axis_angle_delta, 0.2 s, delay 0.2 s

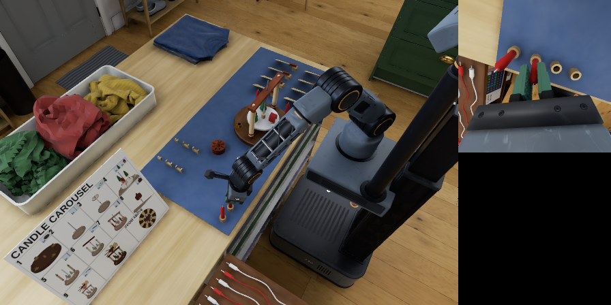R 345 459 95, 22 12 -97, 50 -87 0, 13. Base. Camera 66 910 1083, 32 -50 -81, -84 -54 0

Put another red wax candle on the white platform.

position: 3.4 -1.6 4.1; rotation: -0.28 0.10 0.95 5.4; gripper: 0.0
base: 0.0 0.0 0.0
